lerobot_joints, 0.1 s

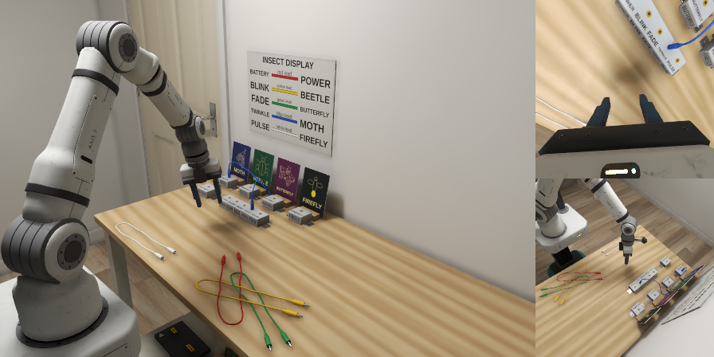R joints -24 30 106 -15 40 -12, 562 183 925, 13 -12 -98, 73 -66 18, 52. Torso joints 492. Base. Camera -136 -766 1465, 65 66 -37, 71 -71 -1
{"j1.pos": -24.0, "j2.pos": 30.4, "j3.pos": 106.4, "j4.pos": -14.9, "j5.pos": 39.9, "j6.pos": -12.3, "grip.pos": 47, "t1.pos": 492.4, "forward.pos": 0.0, "left.pos": 0.0, "turn_left.pos": 0.0}

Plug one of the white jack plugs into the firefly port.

{"j1.pos": -29.5, "j2.pos": 32.3, "j3.pos": 104.4, "j4.pos": -21.0, "j5.pos": 52.2, "j6.pos": -15.2, "grip.pos": 50, "t1.pos": 492.4, "forward.pos": -0.1, "left.pos": 0.0, "turn_left.pos": 0.0}
